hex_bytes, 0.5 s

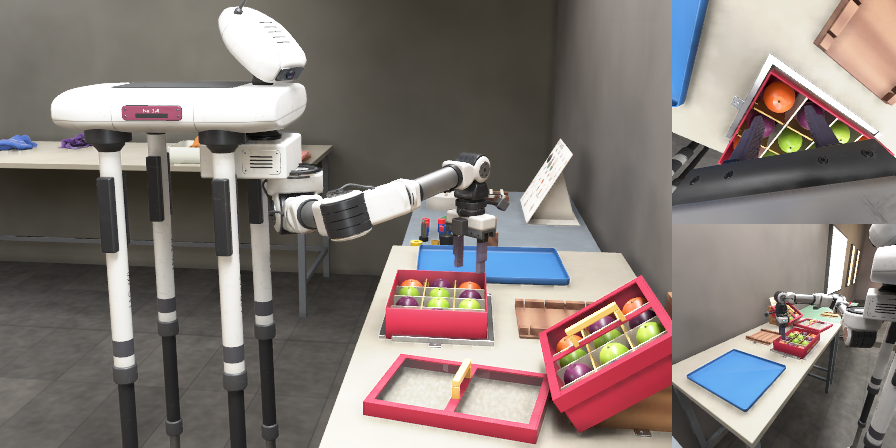R 299 531 1774, 0 100 0, 60 0 -80, 57. Base. Camera 1481, 0 24 97, 100 1 0

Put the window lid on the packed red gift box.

440B7B7A480C8066A19A9800800800
